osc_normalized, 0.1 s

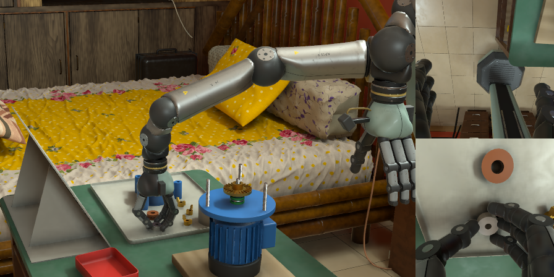R 677 -386 22, 0 -2 -100, -100 -4 0, 20, tips 0 -16 143, 23 13 144, 0 22 147, -23 13 144. L 449 213 338, 0 0 -100, 0 -100 0, 126, tips 0 76 145, 23 -74 147, 0 -74 147, -23 -74 147. Base. Camera 1162 1165 781, -36 -88 -31, -93 37 2

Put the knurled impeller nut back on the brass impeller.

[0.002, 0.002, 0.007, 0.000, 0.000, 0.000, 0.91, 0.000, 0.000, 0.000, 0.000, -0.012, -0.002, 0.000, -0.015, -0.008, 0.000, -0.013, 0.000, 0.000, 0.000, 0.000, 0.000, 0.000, 0.000, -1.00, 0.000, 0.000, 0.000, 0.000, 0.000, 0.000, 0.000, 0.000, 0.000, 0.000, 0.000, 0.000, 0.000, 0.000, 0.000]
